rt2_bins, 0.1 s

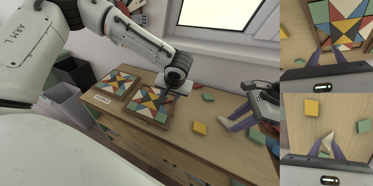R 485 -239 44, 0 0 -100, 100 -1 0, 48. L 502 46 58, 43 0 -90, 0 100 0, 55. Base. Head 27 46. Camera 142 36 424, 62 31 -72, 45 -89 0

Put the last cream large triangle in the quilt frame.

0 128 129 135 128 128 125 170 127 132 133 129 130 120 145 128 128 128 128 128
